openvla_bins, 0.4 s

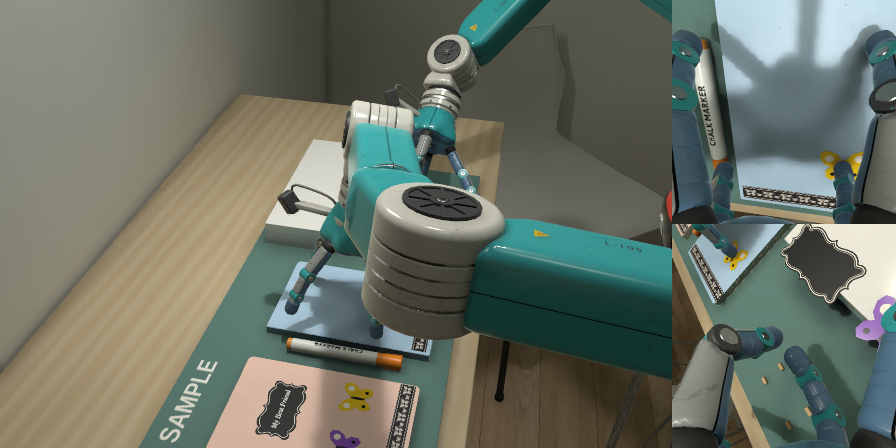R 111 -48 1052, -32 91 -25, 14 30 94, 7, tips 0 -11 122, 94 0 111, 0 10 121, -94 0 111. L 10 88 894, -17 87 47, -52 -48 71, 126, tips 0 73 123, 73 0 123, 0 -73 123, -71 0 124. Camera 625, 0 -82 -57

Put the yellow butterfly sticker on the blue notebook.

118 115 170 120 126 129 28 128 128 128 127 128 129 128 128 128 129 128 129 128 123 125 128 128 128 255 128 128 128 128 128 128 128 128 128 127 128 127
